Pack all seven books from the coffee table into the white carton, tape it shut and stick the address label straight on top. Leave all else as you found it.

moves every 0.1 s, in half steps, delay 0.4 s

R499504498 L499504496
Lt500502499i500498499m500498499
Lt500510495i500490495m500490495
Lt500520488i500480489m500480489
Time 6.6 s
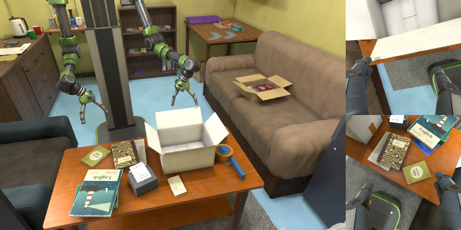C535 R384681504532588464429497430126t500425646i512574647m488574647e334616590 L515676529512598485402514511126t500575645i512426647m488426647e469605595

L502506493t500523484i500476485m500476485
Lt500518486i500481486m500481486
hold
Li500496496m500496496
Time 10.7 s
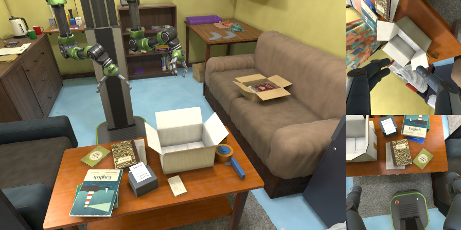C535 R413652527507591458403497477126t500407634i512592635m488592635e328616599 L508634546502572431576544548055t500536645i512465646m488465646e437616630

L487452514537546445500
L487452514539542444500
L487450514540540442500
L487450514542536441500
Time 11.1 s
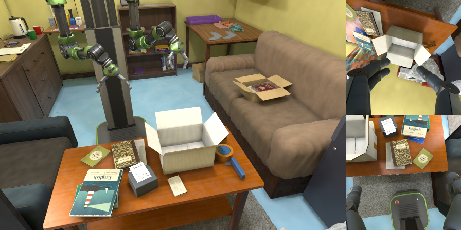C535 R413652527507591458403497477126t500407634i512592635m488592635e328616599 L506625549507581442596510525056t500537645i512464646m488464646e435616632

L485450514542534439500
L485452514542532441500
L487458512538528447500
L490466509532522456500
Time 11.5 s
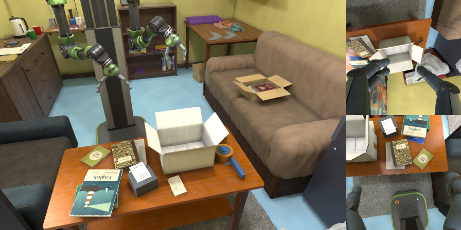C535 R413652527507591458403497477126t500407634i512592635m488592635e328616599 L505616552523588458597474499057t500537645i512464646m488464646e434616634

L493480504521514472500
hold
hold
hold
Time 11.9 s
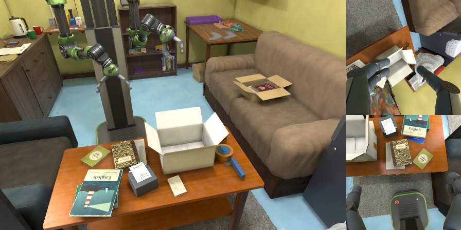C535 R412652527507591458403497477126t500407634i512592635m488592635e328616599 L503608556546585473581448473057t500537645i512464646m488464646e434616639

hold
hold
hold
R498506494 L497506495
R498508492 L496506493
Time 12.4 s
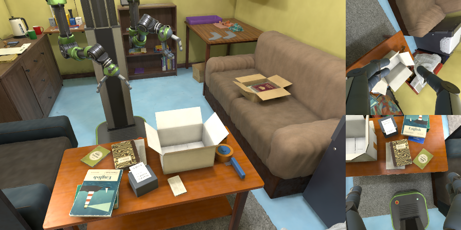C535 R413652527507591458403497477126t500407634i512592635m488592635e328616599 L503606556552582476574443466057t500537645i512464646m488464646e434616641

hold
L498504494
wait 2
B502499501
B509496504
